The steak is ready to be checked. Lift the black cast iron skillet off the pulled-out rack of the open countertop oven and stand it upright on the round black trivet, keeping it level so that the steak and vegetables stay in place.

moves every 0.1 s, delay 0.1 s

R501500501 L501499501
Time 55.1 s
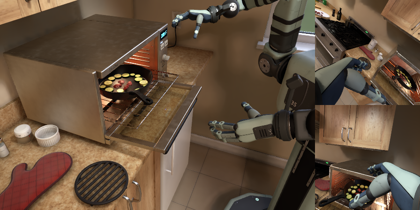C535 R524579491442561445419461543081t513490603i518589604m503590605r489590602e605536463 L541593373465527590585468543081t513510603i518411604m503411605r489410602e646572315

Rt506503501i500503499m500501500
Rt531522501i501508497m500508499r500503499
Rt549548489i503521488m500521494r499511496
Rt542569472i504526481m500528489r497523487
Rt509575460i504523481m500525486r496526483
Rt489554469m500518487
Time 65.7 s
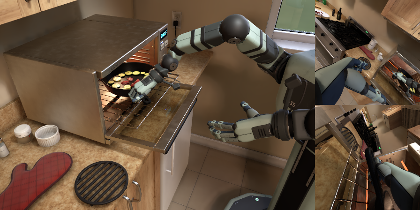C535 R478643459467594504426477437000t535592558i518540569m504537573r490542574e560565453 L541593373465527590585468543081t513510603i518411604m503411605r489410602e647572315

R503499499497499498500i500514511m500515510r500509506
R504499497494499497500t511494505i501519515m499525517r499519513
R504501497492500497500t509494505i501524515m500528518r499518514
R503502498492500497500t507494504i500514508m500518510r500511507
R501501499495500498500t507493505i500510503m500509503r500509504
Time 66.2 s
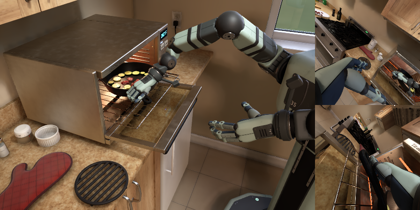C535 R478642457471595491425472440000t548585565i519562587m504566592r489559586e557565459 L541593373465526590585468543081t513510603i518411604m503411605r489410602e647572315

R501501499497500498500t508493504i500503501
R502501499t510492503
R502501499t510493502r500501500
R502501500
R501501500
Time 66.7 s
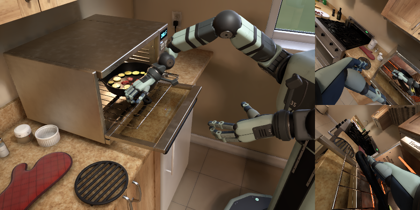C535 R477641457473595488424471441000t556578568i519568589m504570593r489566589e557565461 L541593373465527590585468543081t513510603i518411604m503411605r489410602e647572315

R501501500t504497500
R501500500t502499500
R501497500
R500492500t501499500
R500484500t497503499
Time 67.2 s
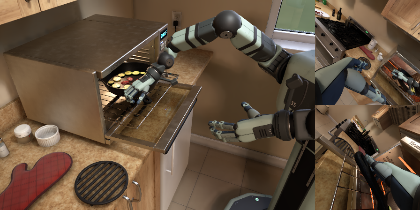C535 R477641456473596488424471441000t560576569i519568589m504570593r489566589e557565461 L541593373465527590585468543081t513510603i518411604m503411605r489410602e647572315

R501479500t495504498
R506480501497504499500t495504499e509491495
R511484502495509499500
R513487503494511498500
R513487503494512498500
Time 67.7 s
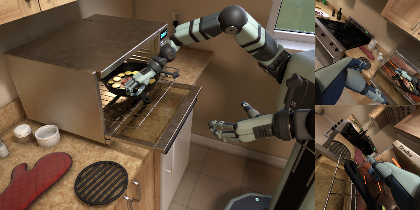C535 R479632457473595486420470449000t555580567i519568589m504570593r489566589e563559458 L541593373465527590585468543081t513510603i518411604m503411605r489410602e647572315

R513487503494512498500
R513487502494511498500
R513487503494511497500
R512488503495511497500
R508493502497507499500
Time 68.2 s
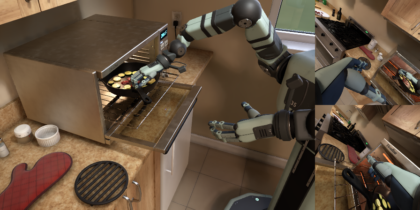C535 R486625458474595480410469470000t554580567i519568589m504570593r489566589e572553454 L541593373465526590585468543081t513510603i518411604m503411605r489410602e647572315

hold
hold
hold
hold
hold
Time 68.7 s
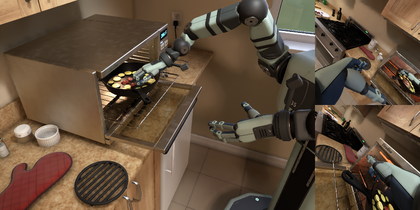C535 R487624458473594480409469474000t554580567i519568589m504570593r489566589e573552453 L541593373465527590585468543081t513510603i518411604m503411605r489410602e646572315

R502498502
hold
hold
R501500501
hold
R501501501499499499500
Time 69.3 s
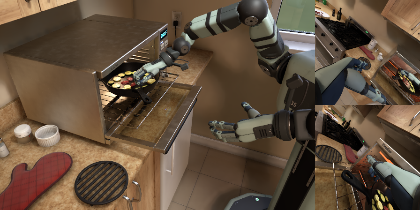C535 R487624458473594480409469474000t554580567i519568589m504570593r489566589e573552453 L541593373465526590585468543081t513510603i518411604m503411605r489410602e647572315

R497510505498497498500
R492520508496495498500
R489525507496496499500
R489524503497498499500
R493522500
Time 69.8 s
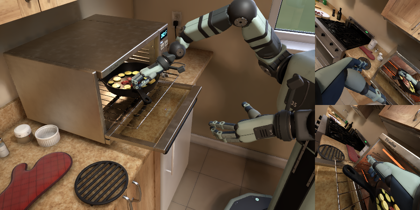C535 R483632460477594474409470471000t554580567i519568589m504570593r489566589e564557461 L541593373465527590585468543081t513510603i518411604m503411605r489410602e647572315

R498519499
R502516498
R504514499i500496498m500495498r500496498
R506512501i500489494m500488494r500489494
R507510502i500490494m500488493r500489493
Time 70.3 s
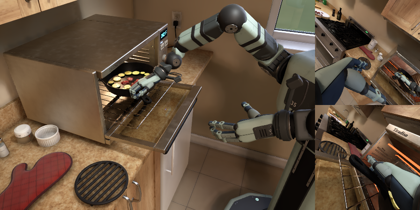C535 R483642459478594473409470471000t554580567i519565587m504568592r489563588e560561461 L541593373465526590585468543081t513510603i518411604m503411605r489410602e647572315

R507506502i500490493m500489492r501490493
R506503501i500492492m500491492r501491492
R505503501i500493492m500492491r500500501
R504503501i500500501m500493491
R503503501m500494491
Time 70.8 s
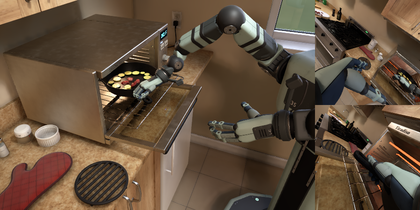C535 R484644459477594473409470471000t554581566i519552576m504551578r490553580e559562461 L541593373465527590585468543081t513510603i518411604m503411605r489410602e647572315

R502503500t500499501i499499499m501499499r500498498
R501504500i500498498m500499499
R501504500i500498497m500499498r500497497
R501504500i500497497r500497497
R500504500i500497496m500498497r500496496
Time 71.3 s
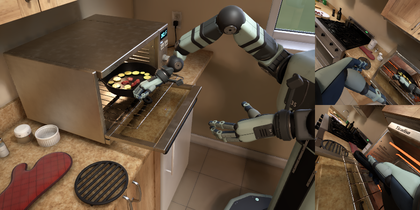C535 R484644459477594473409469471000t553582566i519551577m504548573r489552579e559562461 L541593373465526590585468543081t513510603i518411604m503411605r489410602e647572315

Ri500497496m500498497
R501504501m500498497r500497497
R500504500i500498497m500499497
R500504500501500500500i500498497m500499497r500498498
Ri500498497m500499497r500498498
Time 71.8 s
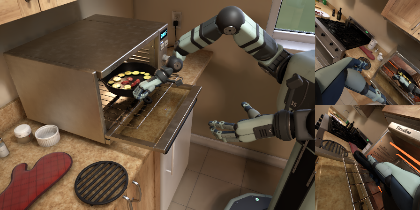C535 R483644459477594473410469471000t554581566i519548572m504546569r489548575e559562461 L541593373465526590585468543081t513510603i518411604m503411605r489410602e647572315

R500504501i500498497m500499497r500498498
R500504500m500499497r501498498
R500504501501501499500i500498497m500499497r501498498
R500504501m500499497r500498498
R500504501502501500500i500498497m500499497r500498498
